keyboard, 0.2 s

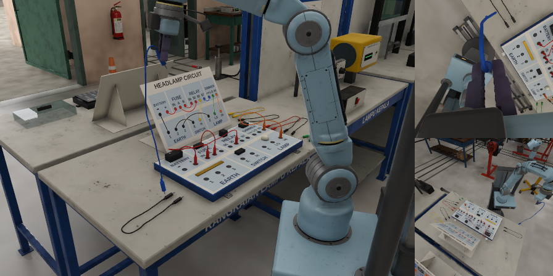R -105 192 857, -16 98 -8, -40 1 92, 10. Base. Camera 666, 0 43 90, 100 0 0

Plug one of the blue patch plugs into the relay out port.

> x10 B -27 -50 0.0
